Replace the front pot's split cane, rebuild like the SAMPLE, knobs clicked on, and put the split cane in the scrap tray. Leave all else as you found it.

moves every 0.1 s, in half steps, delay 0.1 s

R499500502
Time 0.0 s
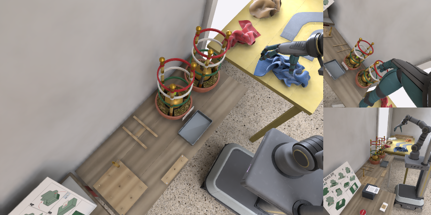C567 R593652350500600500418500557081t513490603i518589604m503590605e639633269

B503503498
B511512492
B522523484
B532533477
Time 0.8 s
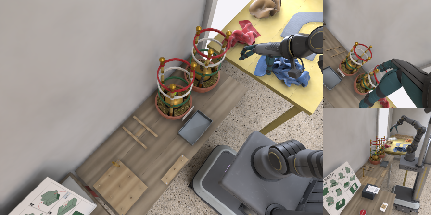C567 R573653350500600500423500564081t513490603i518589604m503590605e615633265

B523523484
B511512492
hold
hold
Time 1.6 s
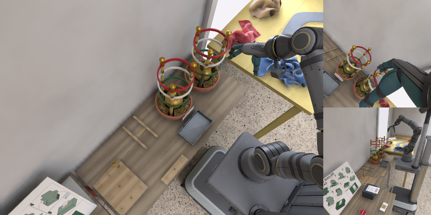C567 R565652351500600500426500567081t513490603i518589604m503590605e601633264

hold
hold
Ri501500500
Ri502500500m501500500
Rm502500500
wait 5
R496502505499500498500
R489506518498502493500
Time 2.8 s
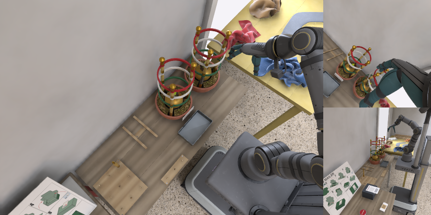C567 R565652351500600500426500567081t513490603i520589604m505590605e601633264

R477516537496502484500e476490539
R464528560495502476500e463486564
R454540580491500472500e460486588
R449550596490500476500e466490609
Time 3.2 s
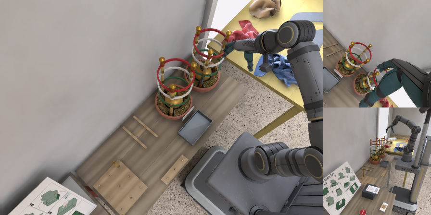C567 R561656357510599498427509567081t513490603i520589604m505590605e597631269

R450554602490498483500
R456552602490498493500
R466542594491498502500e509516613
R478530581495500511500e520520597
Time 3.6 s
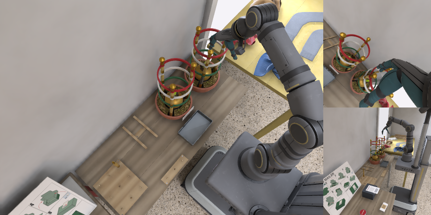C567 R553664374520598491428521566081t513490603i520589604m505590605e592630290

R489516566498502514500e529520573
R495506544499502512500e522516546
R499502525e512508524
Re504502507
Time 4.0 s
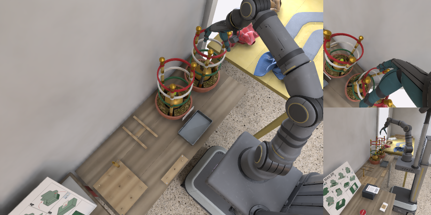C567 R551667385514598488427518566081t513490603i520589604m505590605e596634305

hold
hold
hold
Re517504507
Re531508515
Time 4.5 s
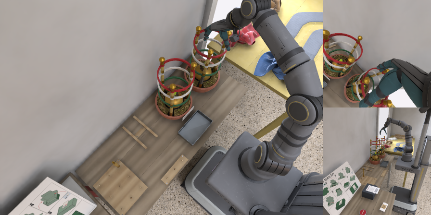C567 R551668385513598488427518566081t513490603i520589604m505590605e596634306

Re543514523
Re549518527
Re551524533
Re553530540
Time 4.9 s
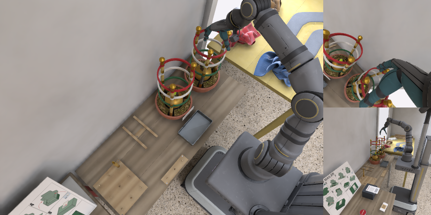C567 R551668385513598488427518566081t513490603i520589604m505590605e602636309

R498500499e551538546
Re549546552
Re542554556
R499498502e535560560
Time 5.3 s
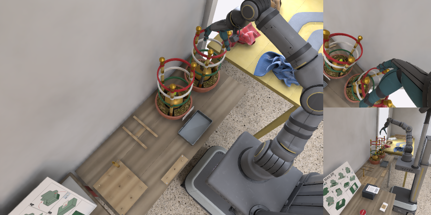C567 R551668385513598488427518566081t513490603i520589604m505590605e611642317

Re526566562
Re515570563
R499500502500500500500e505574562
Re493576560
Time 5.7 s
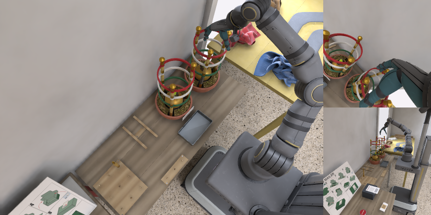C567 R551667385513598488427517566081t513490603i520589604m505590605e616653328

Re482574555
Re483554539
hold
hold
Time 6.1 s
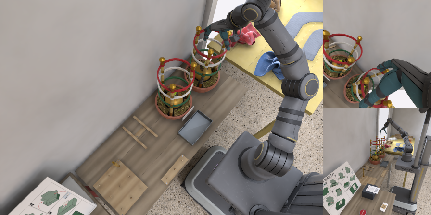C567 R551668385512599488427517566081t513490603i520589604m505590605e614665337

hold
R503486497503508503500t500501500i500496501m500498500e507488490
R506474493505516504500t500507501i500490501m500493500e517474478
R509466490510526507500t500511501i500486501m500488500e528464467
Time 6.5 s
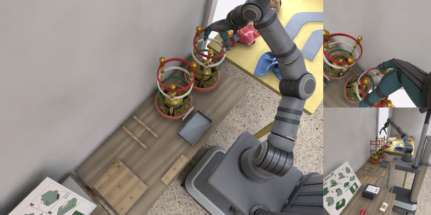C567 R551667385512599489427517567081t513490603i520588605m505589605e614666338

R510466488512532510500t500515501i500488500m500488500e535460460
R511472491516536511500t500513500i500489500m500488500
R511478491518536511500t500512500i500489500m500488500
R508486494518536509500t500511500i500494500m500488500
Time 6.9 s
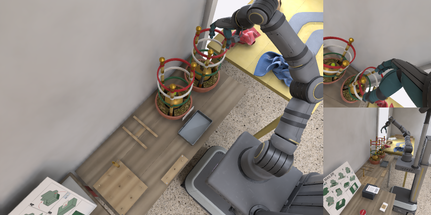C567 R553661384506600494440508579058t513504605i520573605m505576605e619660332

R507494498518536509500t500506500i500496500m500495500
R504502501518538509500t500504500i500497500m500495500
R501508502521536508500m500498500
R501514504521536508500t501513498i500492499m500493498
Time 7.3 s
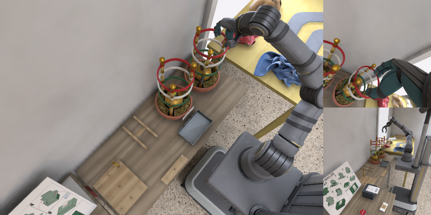C567 R554660383499600505459495591040t513513605i520566606m505566605e625657327

R498520508521536506500t500501500i500498500m500499500e513492483
R493526508521538506500i500501500
R490532512520538504500i500503500m500502501
R486536511520538502500
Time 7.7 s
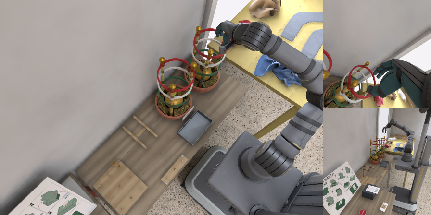C567 R554663385497598518481482596032t513518604i520562605m505563605e627655323

R486540513518538501500t500499500
R484546512516538501500
R482548513516538501500
R484546512515532500500
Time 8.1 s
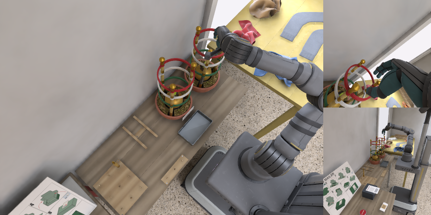C567 R551670387502596529503471596036t513515604i520564605m505564605e624651321

R487540509511524499500
R494526505506514500500
hold
hold
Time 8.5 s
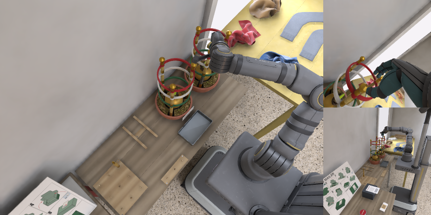C567 R549677389507593535519464591036t513515604i520564605m505564605e618648322

hold
R496534499498500499500e501510511
R496566499e501516517
R496580501499500498500
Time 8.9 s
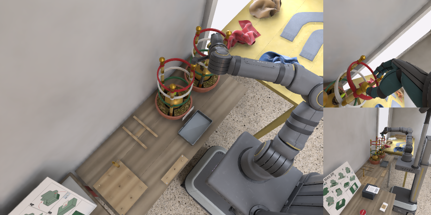C567 R549680388507593535520464591036t513515604i520564605m505564605e618648322

R498570501t500503500i500498500m500497500
R498552499t500504500m500498500
R500538500t501515497i500493499m500493498
R500522500t500502500i500499500m500499500
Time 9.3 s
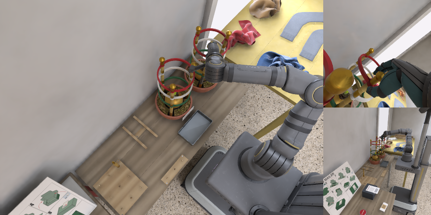C567 R549692388508593535519464591032t513518604i520562605m505562605e617650324

Rt501511497i500495499m500494498
Rt499494501i500502501m500502501
hold
hold
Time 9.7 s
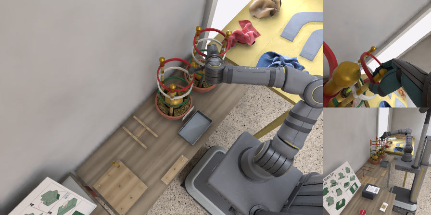C567 R549694388508593535519464591022t513524603i520559605m505558604e617651325

R501498502499500502500
R501496504
hold
hold
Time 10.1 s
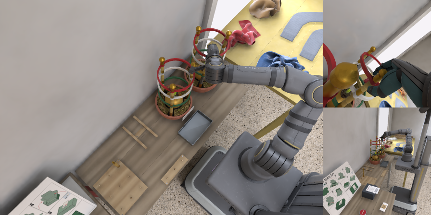C567 R549694389507594535520465591030t512518604i520561606m505561605e618651325

hold
R500500500
R500502500502500501500t500503500i500496500m500497500
Rt500505500i500494500m500495500
Ri500494500
Rt500504500i500494500m500495500
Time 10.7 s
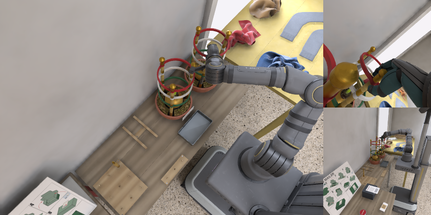C567 R549694389507593535520464591023t512521604i520557606m505557605e618651325

Rt500504500i500494500m500495500
Ri500494500m500495500
Rt500498500i500500499m500495500
Rm500495500
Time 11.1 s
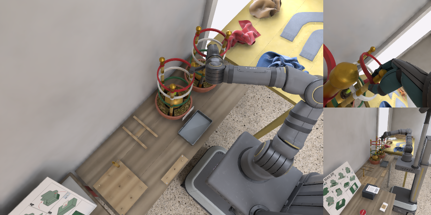C567 R549694389507593535520464591016t512523605i520552606m505552605e618651325

Rt501502499i500497499m500499499
Rt501511498i499493499m500497498
R498500499t501516496i499491498m500496497
Rt501513497i499493498m500496498
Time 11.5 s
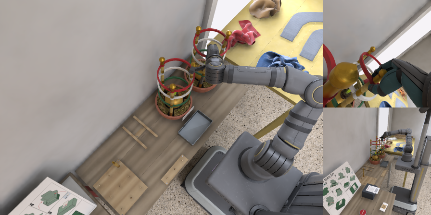C567 R549694389507593535520464591014t513523604i520550605m505550605e618651325

Rt501514496i499493498m500495498
Rt501516495i499492497m500494497
hold
R500496500i498492497
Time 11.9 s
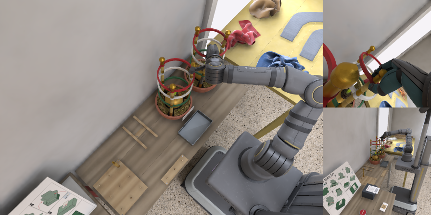C567 R549694389507593535520464591013t513524604i521549605m506550605e618651325

R500490500t502517495
R500484500
R500482500i498492497
R500486500t502518494i498491497m499494497
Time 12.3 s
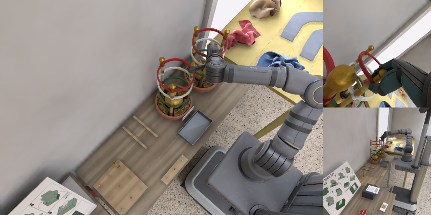C567 R549692389507593535520464591013t512524604i520549605m506550605e618651325

Rm499493497
R499496502t503520493i498490497m499492497
Rt503521492i498489496
Rm500492496
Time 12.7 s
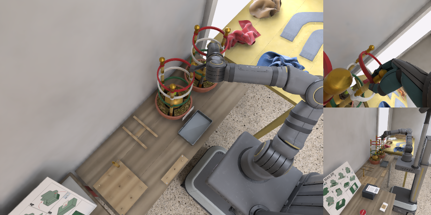C567 R549691389507593535520464591012t512525604i520549605m505550605e618650324

hold
Rt503520493
hold
hold
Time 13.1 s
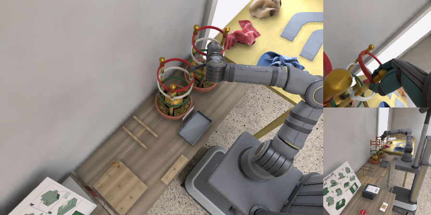C567 R549691389507593535520464591011t512525604i521549605m506550605e618650324

hold
R500482500
R498462499
R489436495e491490495
R475420485e478486496
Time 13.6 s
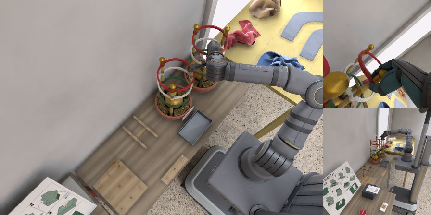C567 R549689389507593535520464591011t512525604i521549605m506550605e618650324

R454408472
R437402459502498499500
R422402446502494499500
R417408436501492498500
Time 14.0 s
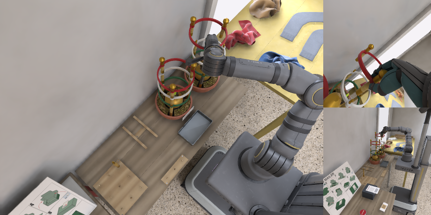C567 R543674385507593535520464591011t512525604i521549605m506550605e612646322

R414418429500488500500e432476484
R412428422500486500500t505520493i497488495e434480483
R412442416502482501500e439484482
R410454409502478501500e442484479
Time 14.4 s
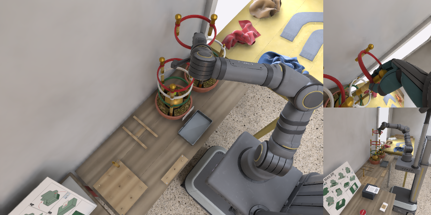C567 R528659372505593535514464592011t512525604i521549605m506550605e600642319

R411468403502474501500e448488479
R411480399500470500500e452490480
R413494398500468500500e456492481
R416506396500466500500e459496484
